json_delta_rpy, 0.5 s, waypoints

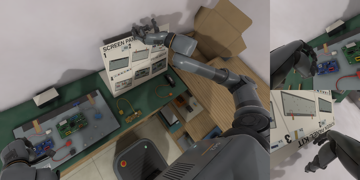R 668 -210 301, 99 -15 4, 15 91 -39, 78, tips 17 -2 124, 27 88 125, 6 96 125, -13 41 67. L 459 430 96, 4 0 -100, -95 -29 -4, 0, tips 17 -39 107, 24 -50 108, 6 -44 68, -13 -41 61. Base. Camera 280 196 733, 27 -38 -89, -54 -82 18

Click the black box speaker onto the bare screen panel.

{"right": {"position": {"x": -49.5, "y": -33.4, "z": -4.1}, "rotation": {"roll": 4.5, "pitch": 20.0, "yaw": -2.1}, "grip": 0.50, "thumb": {"thumb_x": 0.1, "thumb_y": 14.1, "thumb_z": -0.7}, "index": {"index_x": -0.7, "index_y": -10.4, "index_z": -0.7}, "middle": {"middle_x": 0.0, "middle_y": -15.8, "middle_z": 0.0}, "ring": {"ring_x": 0.2, "ring_y": 0.1, "ring_z": -0.1}}, "left": {"position": {"x": -0.4, "y": 0.0, "z": 1.2}, "rotation": {"roll": 0.1, "pitch": 0.0, "yaw": 0.0}, "thumb": {"thumb_x": 0.1, "thumb_y": -1.2, "thumb_z": -0.5}, "index": {"index_x": 0.0, "index_y": 1.4, "index_z": -0.6}, "middle": {"middle_x": 0.0, "middle_y": 0.0, "middle_z": 0.1}, "ring": {"ring_x": -0.2, "ring_y": -0.2, "ring_z": -0.2}}, "base": {"forward": -0.1, "left": 0.0, "turn_left": -0.1}}
